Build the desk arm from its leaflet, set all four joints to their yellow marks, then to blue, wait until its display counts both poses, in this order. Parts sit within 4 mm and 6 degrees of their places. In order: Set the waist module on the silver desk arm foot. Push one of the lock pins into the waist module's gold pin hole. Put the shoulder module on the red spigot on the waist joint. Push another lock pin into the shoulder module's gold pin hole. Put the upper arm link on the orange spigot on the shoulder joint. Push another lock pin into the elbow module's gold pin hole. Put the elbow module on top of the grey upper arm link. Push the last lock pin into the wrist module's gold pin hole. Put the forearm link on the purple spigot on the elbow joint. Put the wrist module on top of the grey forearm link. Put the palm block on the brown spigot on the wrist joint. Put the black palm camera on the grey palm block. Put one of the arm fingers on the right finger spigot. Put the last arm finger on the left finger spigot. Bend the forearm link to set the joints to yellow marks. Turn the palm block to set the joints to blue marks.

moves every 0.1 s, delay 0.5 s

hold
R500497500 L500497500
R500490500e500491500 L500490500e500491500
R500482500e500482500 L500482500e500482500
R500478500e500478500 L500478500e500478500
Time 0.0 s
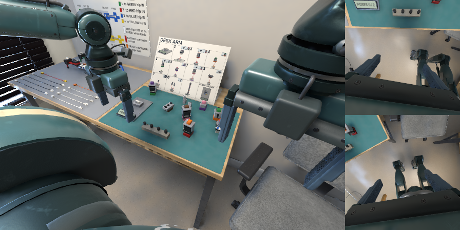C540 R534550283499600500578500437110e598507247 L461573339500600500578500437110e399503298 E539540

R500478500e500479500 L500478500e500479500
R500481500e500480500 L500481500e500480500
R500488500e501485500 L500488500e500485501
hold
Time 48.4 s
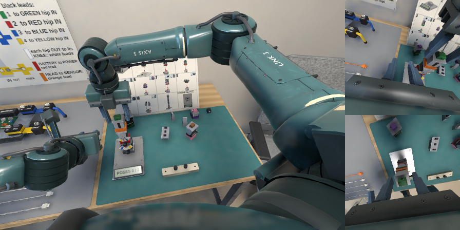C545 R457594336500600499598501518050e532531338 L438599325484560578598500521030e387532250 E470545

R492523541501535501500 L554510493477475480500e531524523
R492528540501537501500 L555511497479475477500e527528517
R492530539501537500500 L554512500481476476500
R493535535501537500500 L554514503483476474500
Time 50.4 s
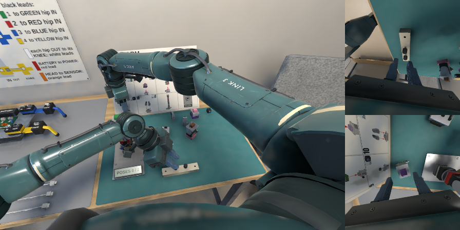C545 R450617370500600500547500412054e511546330 L505623315557582495508500600024e418571267 E470545

hold
R500499501500500500460 L500500500500500500476
R500500501500500500460
R500500500500500500460
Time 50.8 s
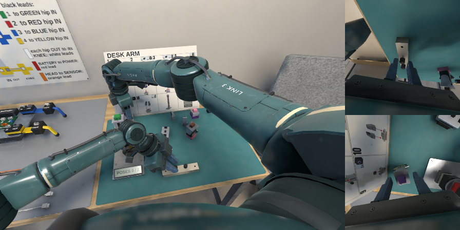C545 R451626369500600500553500415054e511551329 L505632315557582496507500600024e420575266 E470545

R500500499500500500460
R500500500500500500490
R500500500500500500490
R500500500500500500490
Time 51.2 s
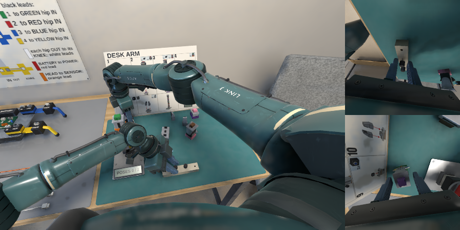C545 R451627370500600500553500415047e510552328 L505633315557582496507500600019e421576266 E470545

hold
hold
hold
hold
R500488500500504500500 L500489500
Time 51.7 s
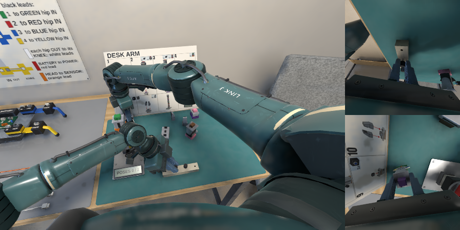C545 R451628369500600500553500415035e511552328 L505633315557582496507500600013e421576266 E470545

R500475499500510500500 L499478500500501501500
R501463498500520501500 L495471499501506508500
R501456495499529501500 L490467498503513515500e503463519
R501452492499534501500 L479464498505519522500
R501452489500536501500 L467464498507522526500
R502453486500536500500 L458467499509523527500
R503454483499535500500 L454471501512524527500
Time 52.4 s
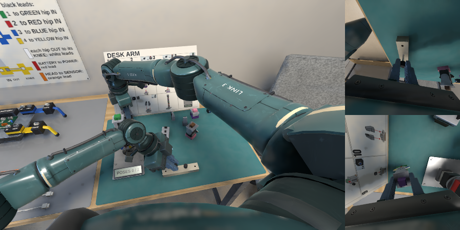C545 R451622369500600500547500412035e512549330 L504628315557582496508500600013e420574266 E470545

R503455480499535501500 L451474503515524526500
R504456477500536501500e514470500 L449475504517524524500e481460495
R504458473500536500500 L448477506519524523500e477461488
R504461469499536500500 L450479507520524521500
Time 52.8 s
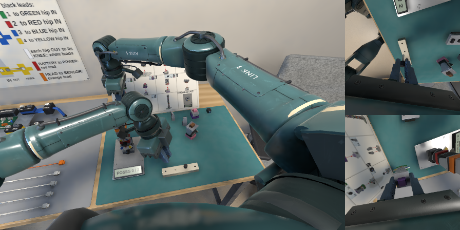C545 R452602366500600501500501400035e519537334 L495613315528596492533498594013e420556274 E470545

R505466465499536501500 L450480509522524518500
R506473463499535501500 L451481510524523515500
R505489466499531500500 L454482512526523513500
R504506472499527500500 L457482514526523511500
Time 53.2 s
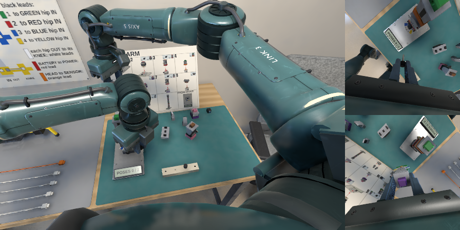C545 R453582358499600501449500414035e525525335 L474601316489599511565498576013e415537274 E470545

R502520484499519500500 L467486515521518507500e468500463
R501523494499512500500 L479491515515512504500e480503475
R501516499 L490496511508507502500
hold
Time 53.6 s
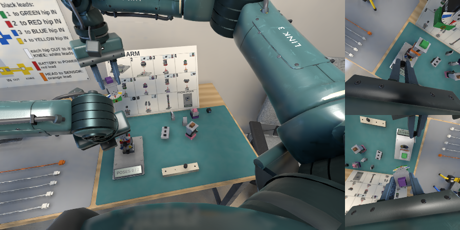C545 R456567343499600501412500452035e531514334 L452592319474583550588499547013e400526263 E470545

hold
hold
R500502501499500499500
R501504502498500498500
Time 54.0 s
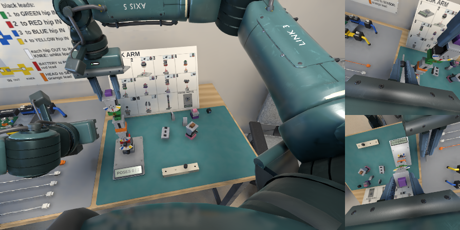C545 R457573335500600500402500480035e532515334 L438587325484560579598500521013e386526248 E470545

R501505501
R500505500
R500505500
R500505500
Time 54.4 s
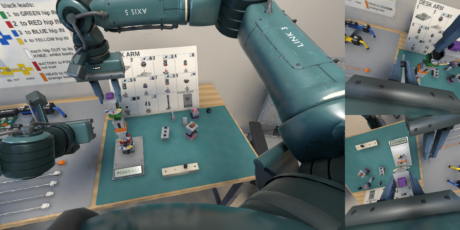C545 R457574335500600500402500481035e532515335 L437586326485558580598500518013e385526246 E470545

hold
hold
R500503501
hold
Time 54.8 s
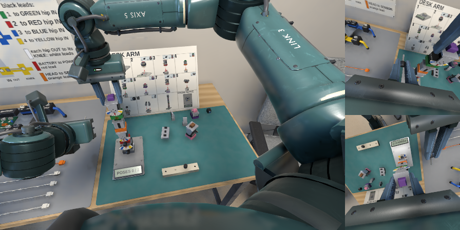C545 R458577336502600498402501481035e532517335 L437586326485558580598500518013e385526246 E470545

L501500499
R500507501 L506500493
R500511501 L514501487500501500500
R500513501 L530503489e513503519
R501515501 L543505494501502500500e526505533
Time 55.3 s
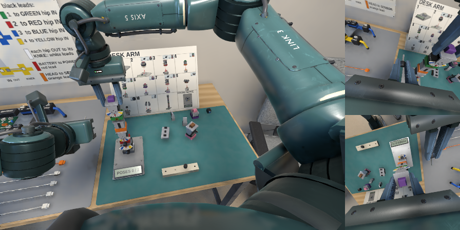C545 R457577336502600498402501481035e532517335 L437586326485558580598500518013e385526247 E470545

R501514501 L544505496
R501511501 L537504495500501500500
R500504501 L523504502499501500500
R500498502 L510502510
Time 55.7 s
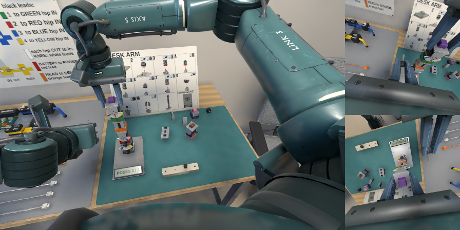C545 R457579336502600498402501481035e531518336 L444587323486558581598500517013e388527251 E470545

R500500502 L502500508500501499500
R501502501
R501503500 L500500500
hold
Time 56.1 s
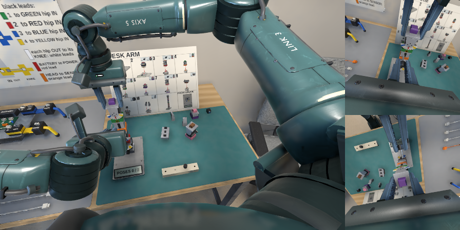C545 R457580336501600498402501481035e531518336 L459589321487557581599500516013e396530261 E470545

hold
hold
R500500500500500500500
hold
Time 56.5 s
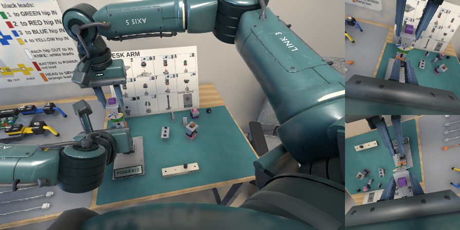C545 R457580336501600498402501481035e532518335 L461589323488557581599499515013e398531263 E470545

hold
hold
R500500500500500500515
hold
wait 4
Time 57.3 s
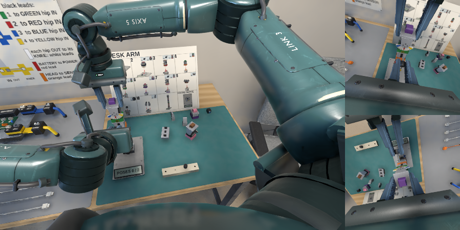C545 R457580336501600497402501481035e532518335 L461589323488557581599499515013e398531262 E470545

R500491500
R500483500500499500500
R500482500500493500500
R500486500500486500506
R501491500501474499500
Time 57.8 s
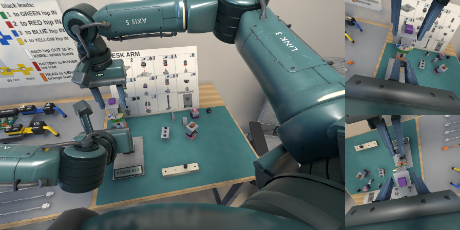C545 R457580336501600497402501481050e532518335 L461589323488557581599499515013e398531262 E470545

R500495500501464499500
R500497500500459499500
R500497500500457500500
R500496500500456500500
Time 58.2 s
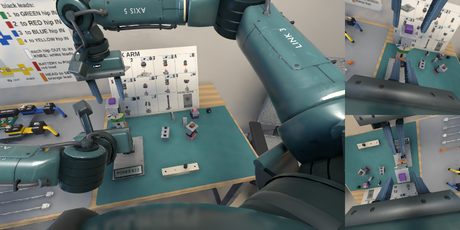C545 R458573336502600498404501471055e532516335 L461589323488557581599499515013e398531262 E470545

R500496500500456500500
R500497499500456500500
R500497499500456499500
R500496500500457499500
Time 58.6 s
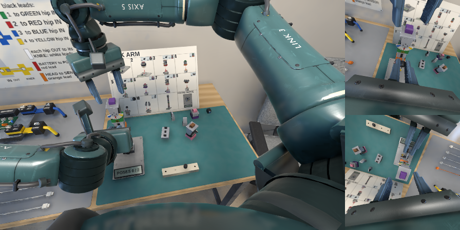C545 R458571336503600499431501428056e531516335 L461589323488557581599499515013e398531262 E470545

R500496500500457500500e501499500
R500497500499456500500
R500497499499456500500
R500497499500456499500
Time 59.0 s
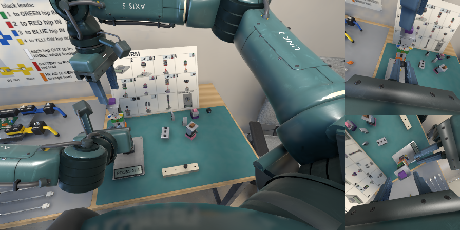C545 R458569336502600501491501400056e532518335 L461589323488557581599499515013e398531262 E470545

R500496499500457499500
R500496499499456500500
R500497500499457499500
R500498500500460499500
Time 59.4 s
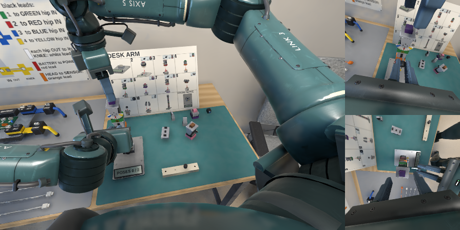C545 R457567336501600501554500416056e532518335 L461589323488557581599499515013e398531262 E470545

R500499499500465500500
R500503499500473500500
R500506500500482499500
R500504500500491499500
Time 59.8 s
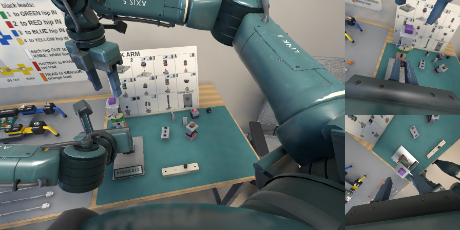C545 R458566335500600501597500475056e532520336 L461589323488557581599499515013e398531262 E470545

R500501500
hold
hold
R500511502499500501500
